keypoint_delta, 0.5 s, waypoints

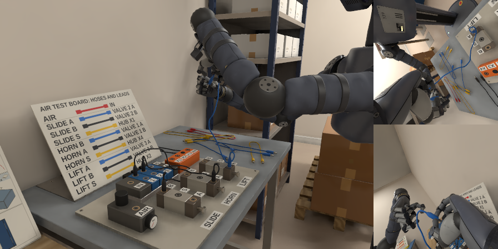R 83 114 1034, 0 -6 -100, -90 -44 2, 0, tips 17 36 106, 19 55 108, 7 45 63, -10 43 56, -22 42 51. L 77 88 968, -31 61 73, -91 -42 -3, 13, tips 18 -28 106, 18 -67 108, 6 -44 74, -10 -40 66, -21 -39 59. Base. Camera 1251, 0 25 97, 100 0 0

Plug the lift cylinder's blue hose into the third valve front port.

R500500500t503518490i505481484m500500500r500500500l500500500 L495494536511501505502499501t500500500i500501500m500500500r500500500l501500500 B500500500
